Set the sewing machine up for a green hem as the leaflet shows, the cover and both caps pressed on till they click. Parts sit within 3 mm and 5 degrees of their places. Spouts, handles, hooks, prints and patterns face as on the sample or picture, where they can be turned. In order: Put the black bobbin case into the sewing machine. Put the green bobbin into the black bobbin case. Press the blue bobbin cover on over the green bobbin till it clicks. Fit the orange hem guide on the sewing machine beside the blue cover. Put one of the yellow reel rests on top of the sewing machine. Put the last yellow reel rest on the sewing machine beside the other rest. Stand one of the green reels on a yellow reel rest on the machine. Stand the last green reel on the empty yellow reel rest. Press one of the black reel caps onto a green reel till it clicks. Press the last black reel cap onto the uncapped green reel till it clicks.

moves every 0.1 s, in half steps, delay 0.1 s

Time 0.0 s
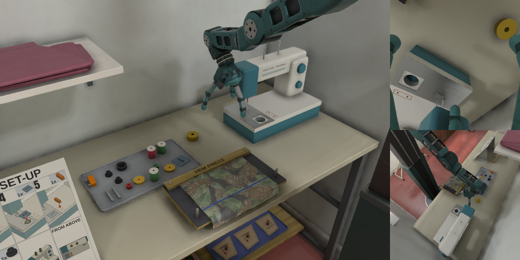C533 R527650523500600500437500578148t500416653i573542653m427542653e547568484

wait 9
R498500499
R494504492500494500500t500506500i495497500m505497500
R487508484498484499500t500512500i490494500m510494500
R476514472498470499500t500511500i490494500m510494500
R467520462498456499500t500509500i491495500m509495500
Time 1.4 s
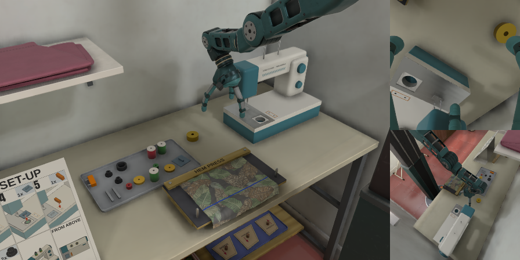C533 R526651521500600499431501573134t500425653i565538653m435538653e545569482

R459524450497440497500t500506500i491495500m509495500
R456524444496430499500t500505500i491495500m509495500
R457522443496426499500t500505500i491495500m509495500
R461520447496426499500t500507500i491495500m509495500
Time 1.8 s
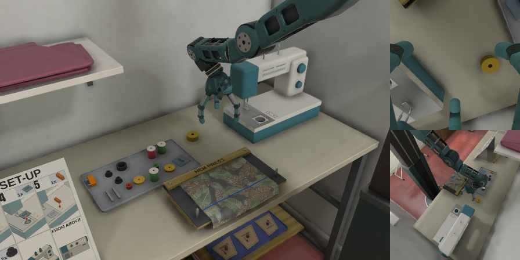C533 R517656511502600497407503536112t500433653i554531653m446531653e539577470

R463514448497424500500t500508500i490494500m509495500
R465512445497424503500t500508500i490494500m510494500
R467508443499424504500t500508500i490494499m510494499
R468504445500424503500t500508500i490494493m510494494
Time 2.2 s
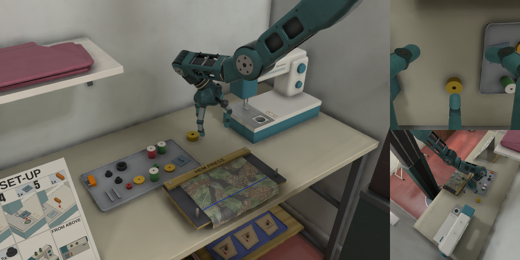C533 R509659499503600497402502481088t500443653i543525653m457525653e540587455

R470502443502424504500t500508500m509495491
R472500443500424506500t500509500i496497494m505497494
R474496441502424504500t500512493i498499496m502499496
R473492438500424503500t500505498i497498499m502499499
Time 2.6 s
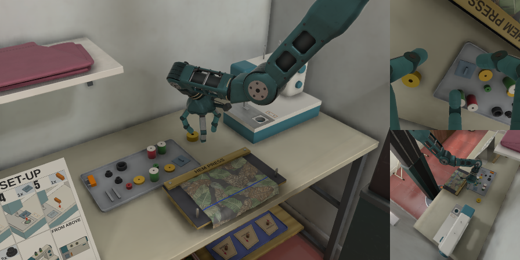C533 R503659487501600499427500431066t500454653i533519646m467519645e547595442

R475490437500426503500t500508499i489494495m510494495
R473490436500426503500t500503496i500500499m500500499
R474488431502426501500t500504498i498499499m503499499
R474486431500426500500t500508496i493496497m507496497
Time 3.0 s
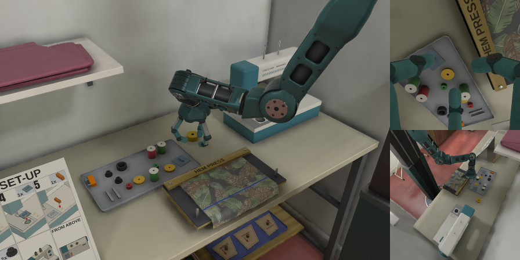C533 R497657474500600500474500403052t500463648i528516642m472516642e555600432

R475486434499436502500t500500497i504502501m496502501
R478488442499448502500
R485490456499464502500
R490494471498478499500m497502501
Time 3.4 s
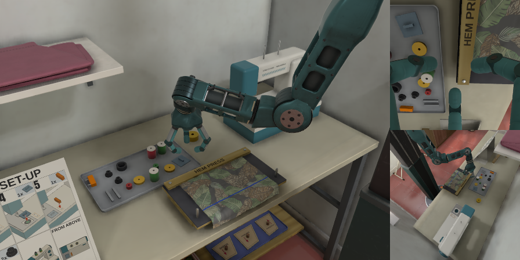C533 R492654461500600500518500402055t500464644i531518643m469518643e560602428

R493496486
R498500496500498500500
R500500500
hold
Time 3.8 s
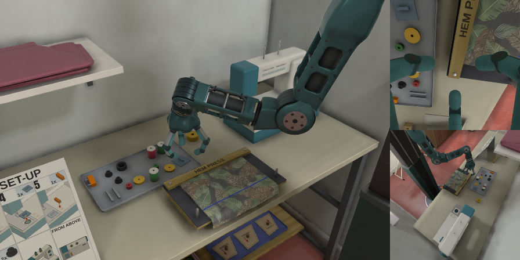C533 R491654458500600500524500403059t500463644i533519644m468519643e560602427

hold
B500500506
B500500516
B500500529
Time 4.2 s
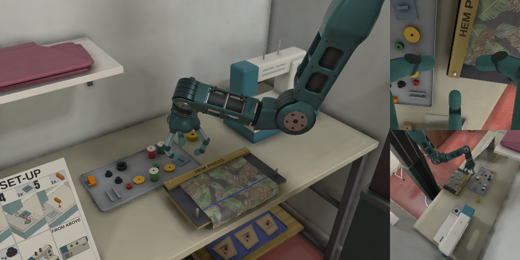C533 R490653456500600500526500403059t500463644i533519644m468519643e559602427

B500500540
R500500497 B500500551
B500500559
R500500497500498500500 B500500567
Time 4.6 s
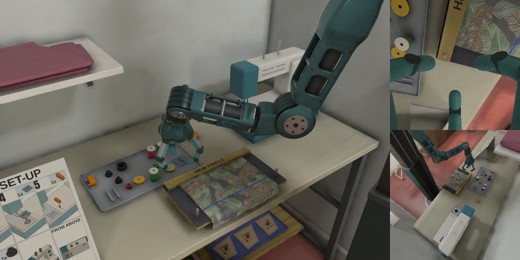C533 R485653441500600500539500408059t500463644i533519644m468519643e557602422

B500500573
B500500578
B500500580
B500500580
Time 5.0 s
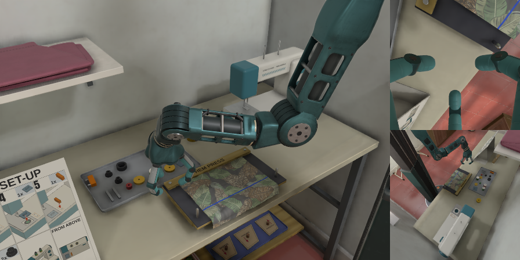C533 R480653415500600500559500419059t500463644i533519644m468519643e555602413

R500500500 B500500579
B500500576
B500500572
B500500566
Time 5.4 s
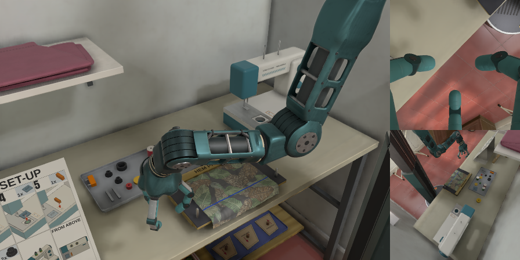C533 R481653389500600500576500435059t500463644i533519644m468519643e555602404

B500500558
B500500548
B500500538
R500500502 B500500526
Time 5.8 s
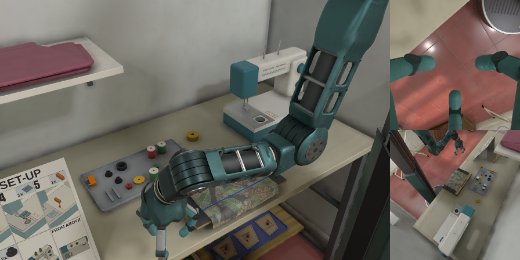C533 R485653372500600500585500447059t500463644i533519644m468519643e556602398

B500500515
R498500504 B501500502
B505500489
B510500474
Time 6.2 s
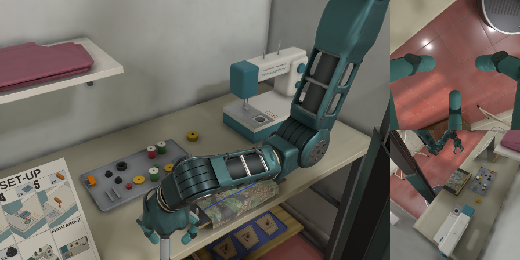C533 R485653371500600500585500448059t500463644i533519644m468519643e555602397

R498500502500502500500 B515499460
R496502502 B520499448
R496502503 B525499439
B528498431
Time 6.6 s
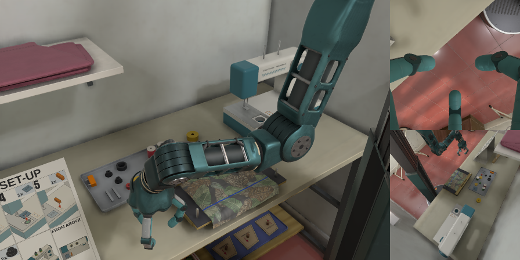C533 R473653388500600501577501436059t500463644i533519644m468519643e546602404

B530498425
B531498423
B531498425
B530498426
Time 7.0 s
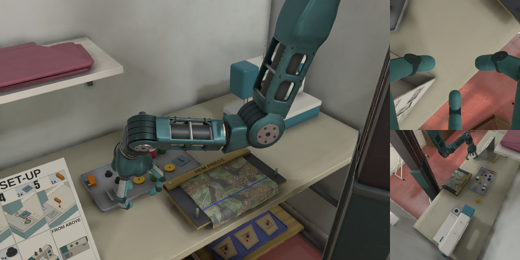C533 R459654419500600500560500420059t500463644i533519644m468519643e534602418

B527498432
B524498440
B520499450
B516499463
